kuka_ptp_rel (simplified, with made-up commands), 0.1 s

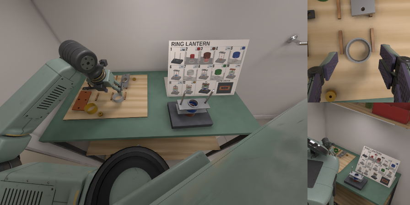R joints -66 90 63 128 86 93 -34, 655 -18 104, 34 -18 -92, -48 -88 0, 68. Torso joints 620. Base. Head -27 52. Camera 223 -34 482, 55 -28 -79, -45 -89 0

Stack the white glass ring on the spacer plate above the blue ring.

; hold
